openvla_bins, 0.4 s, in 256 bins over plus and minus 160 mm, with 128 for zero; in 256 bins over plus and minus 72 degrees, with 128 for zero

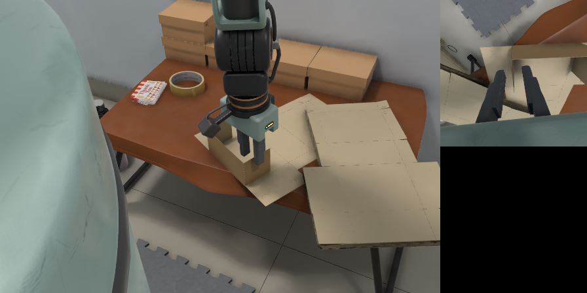R 58 25 761, 10 73 67, -67 -45 59, 24. Camera 579, -6 -75 -66

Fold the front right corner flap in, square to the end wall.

126 108 110 128 128 128 153
